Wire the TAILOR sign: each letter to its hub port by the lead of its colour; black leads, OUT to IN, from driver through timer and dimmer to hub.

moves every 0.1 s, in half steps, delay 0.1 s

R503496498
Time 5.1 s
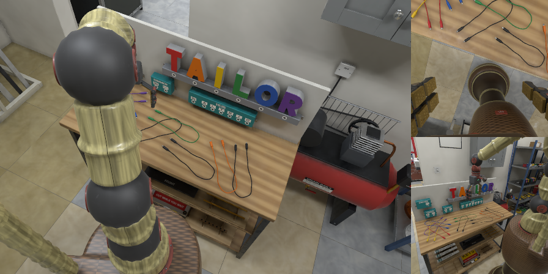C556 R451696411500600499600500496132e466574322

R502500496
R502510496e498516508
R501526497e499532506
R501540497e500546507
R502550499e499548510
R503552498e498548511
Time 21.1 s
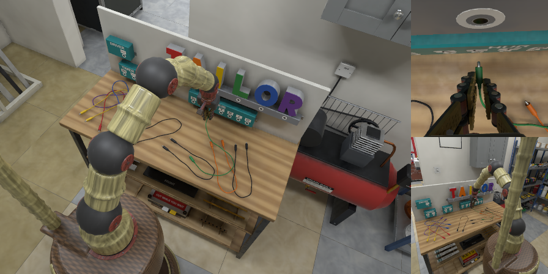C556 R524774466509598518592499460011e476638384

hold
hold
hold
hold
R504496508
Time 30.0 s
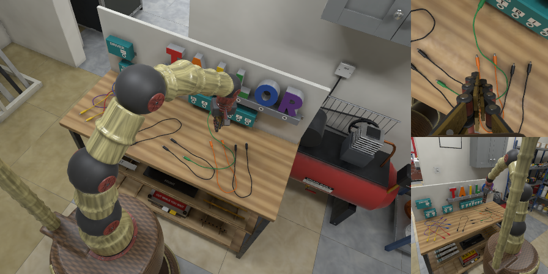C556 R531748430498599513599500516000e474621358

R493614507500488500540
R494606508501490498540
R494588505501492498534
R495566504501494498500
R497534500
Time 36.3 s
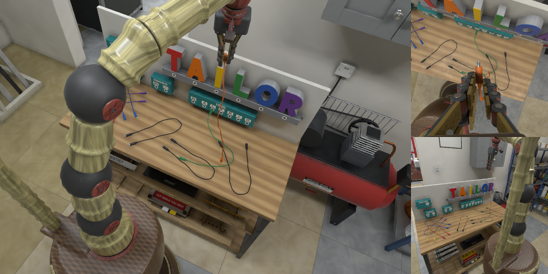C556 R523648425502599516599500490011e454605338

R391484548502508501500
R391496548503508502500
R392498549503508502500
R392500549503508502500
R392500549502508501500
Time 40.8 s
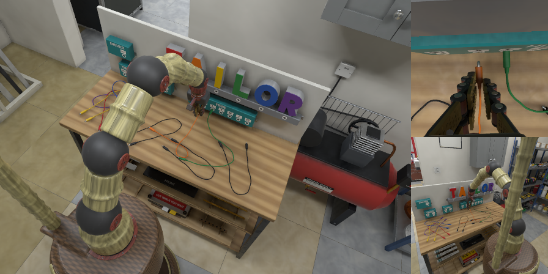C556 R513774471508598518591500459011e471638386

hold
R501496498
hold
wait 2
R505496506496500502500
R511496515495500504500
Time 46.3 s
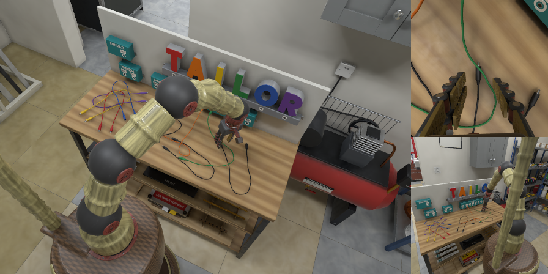C556 R542778434493599514591500542046e490639370

hold
hold
R512476496
R531460495500504500500
R566460493500522500500
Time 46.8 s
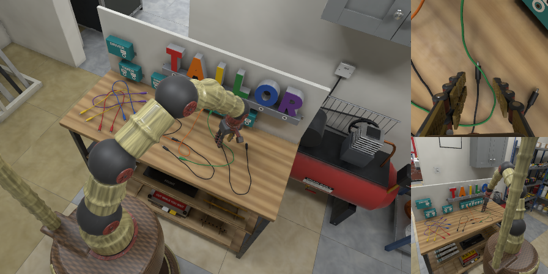C556 R545774433493599515591500541046e490637369

R594480488498542499500
R611500488498556499500
R606510489497558498500
R577522491497546498500
R548528495498530499500
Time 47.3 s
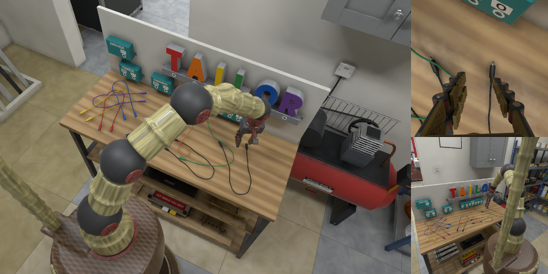C556 R569775431499599514600501501046e501644369

R520520497498516499500
hold
R497496500
R497496498
hold
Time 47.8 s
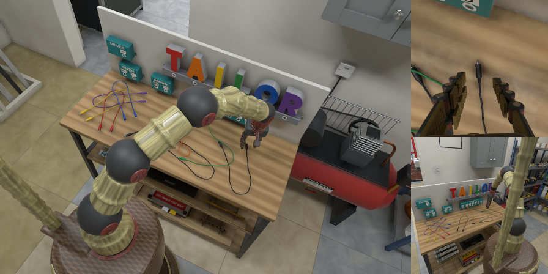C556 R572778431500599513600500494046e503647370

hold
R497514500501498498476
R496530502501496498500
R494542501
R498534503
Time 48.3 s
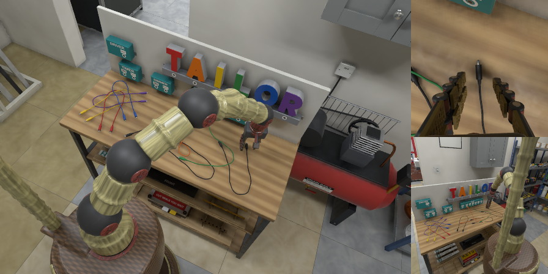C556 R572783431501599513600500496046e504649371

R497524500
R498510499
R498506499501500498464
hold
hold
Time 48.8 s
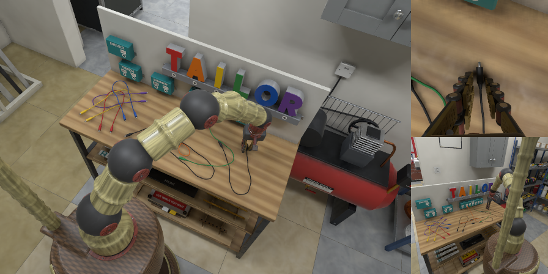C556 R571787431500599513600500496012e506652372

R500502497
hold
hold
hold
hold
R498474496
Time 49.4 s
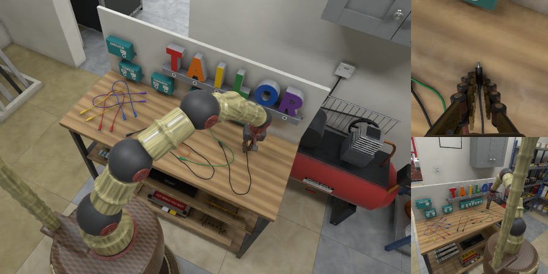C556 R572787431501599514600500496011e506652372

R498442496
R497400498
R492380494500504500500
R493372493502506501500
R492374490502506501500
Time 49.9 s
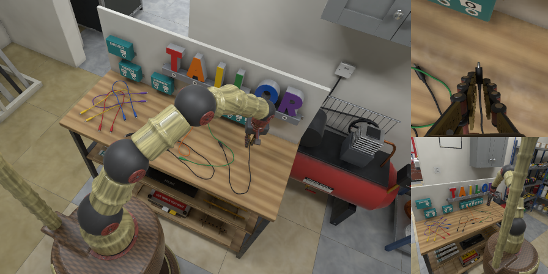C556 R572771431502599514600499495011e501643368

R494374488500506500500
R492374487499506502500
R492374484499506502500
R492374484502506501500
R490374483502506501500
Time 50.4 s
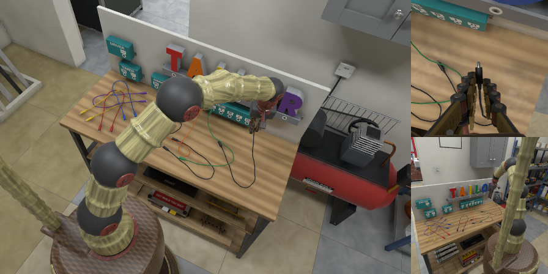C556 R570740428502599515599499489011e491629360

R489374485502506501500
R490374483500506500500
R490374483500506500500
R492374484500506500500
R492374484500506500500
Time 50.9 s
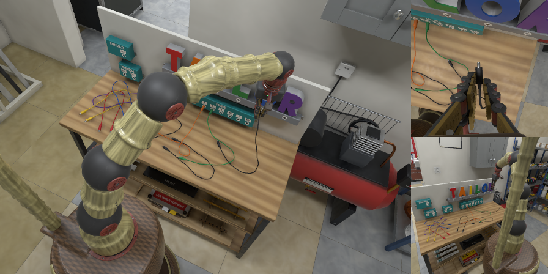C556 R568706424503599516599499483011e481618351

R490376483502506501500
R490374483502506501500
R488374482500506500500
R491376481500506500500
R495378479500506500500
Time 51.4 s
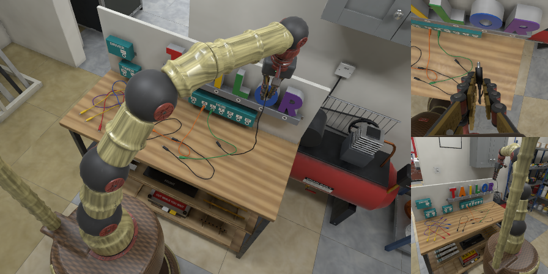C556 R567678420504599517598500479011e478615348

R506380475502506501500
R524388463502508501500
R543402449500508500500
R567436437501506498500
R577474432501506498500
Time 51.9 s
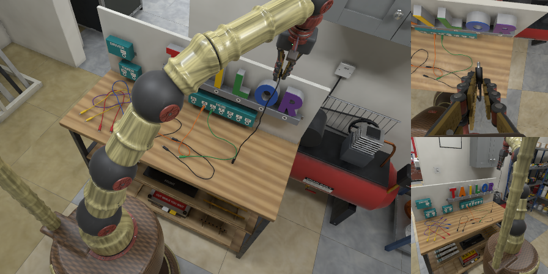C556 R571650412505598517596500473011e483616348

R556528451500506500500
R519568479501506498500
R470588515501506498500
R434586534501506498500
R421584547500506497500
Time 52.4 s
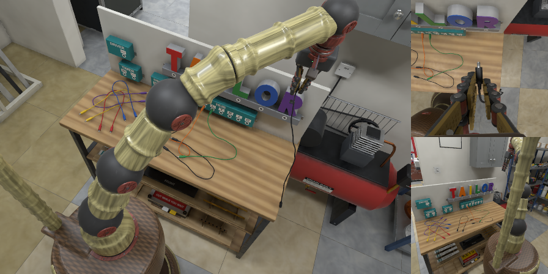C556 R581658404505598518595501468011e486616345

R423584551501506498500
R425582550503506500500
R427582549502506501500
R422580548502506501500
R419578548502506501500
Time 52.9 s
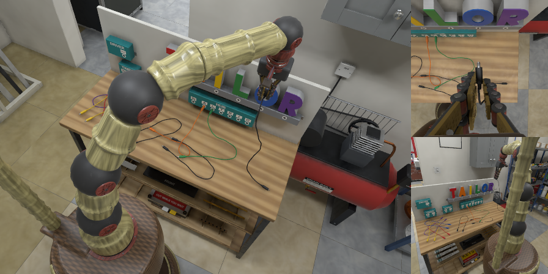C556 R560682418508598518593499462011e469611343

R421578550503504500500
R421578550
R422580548502502501500
R424578549
R424580549
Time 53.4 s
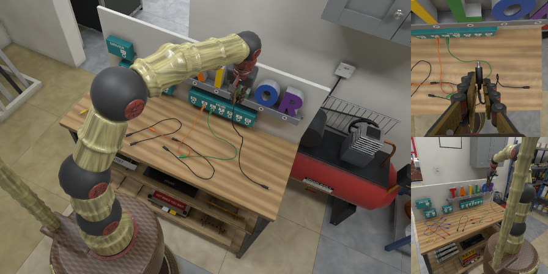C556 R543701429509598518591499459011e463611344

R424580549
R422578548
R422580548
R424580549e499512543
R424580549
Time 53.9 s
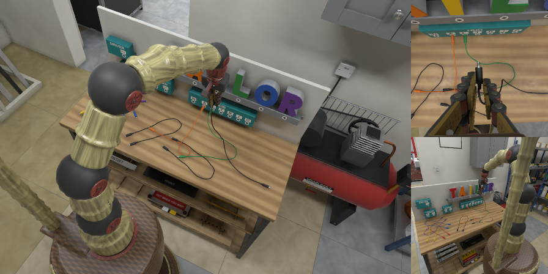C556 R521724444509598518591499459011e460614353

R427578549
R427582549
R433584553
R441586556
R455590561
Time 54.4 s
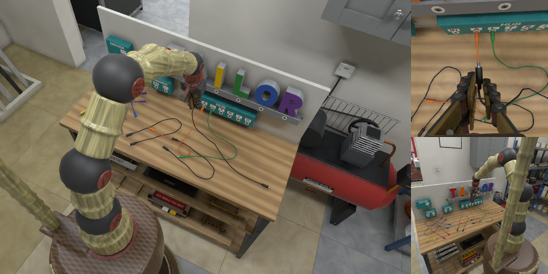C556 R505743455509598518591499459011e459619363

R470594564
R486592566
R500586563
R511570554
R516552540
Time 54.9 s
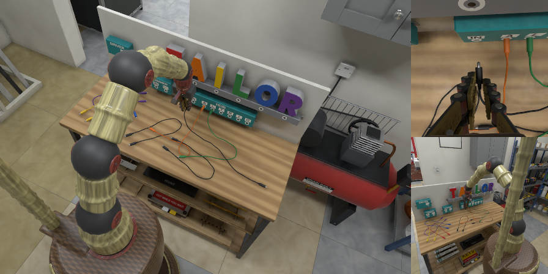C556 R498769473509598518591499459011e463635386

R512524521
R507506505
hold
R502496497
hold
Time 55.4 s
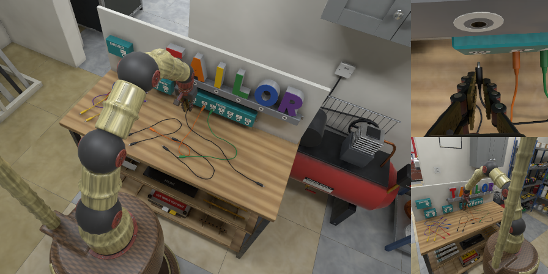C556 R499774477509598519591500459011e464638389

hold
hold
R503496495
hold
hold
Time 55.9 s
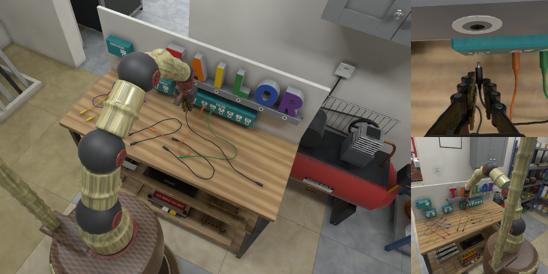C556 R500774478509598519591500459011e464639389

hold
R507494507496500502500e506524512
R511492515492498504500
R513494516
R511492515
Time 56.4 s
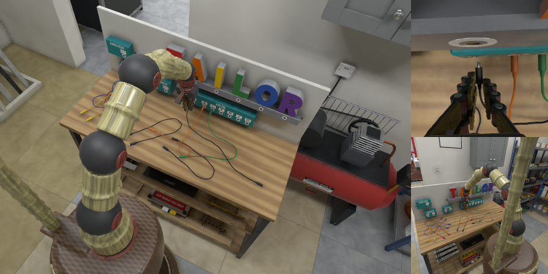C556 R501774479507598516591500459011e465641390

R506494509503500500500
R504494505507500497500
R504492505
R504492505508500496500
hold
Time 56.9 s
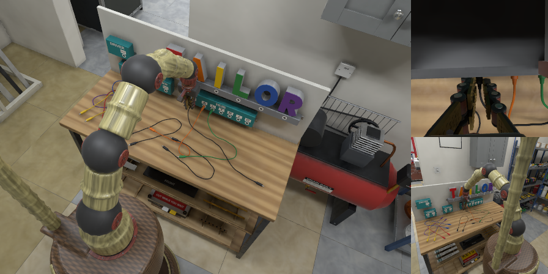C556 R502774481507598516592500460011e466642391

hold
hold
R508490510506502499500
R510488517
R511488520
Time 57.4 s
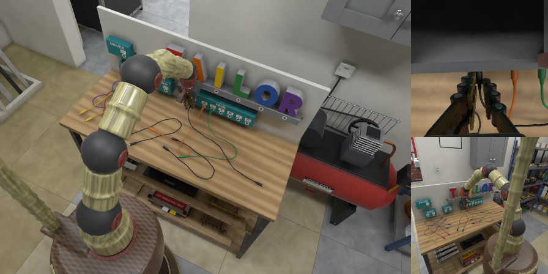C556 R502774481508598518591500459011e465642391

R512488521
R512488521510500497500
R511490520
R511490520
hold
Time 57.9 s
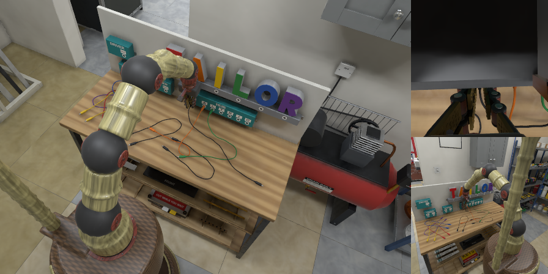C556 R502774483507598518591501459011e466643392

R511490520508500496500
hold
R510490517
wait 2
R505490506510502497500
R501490498511502495511
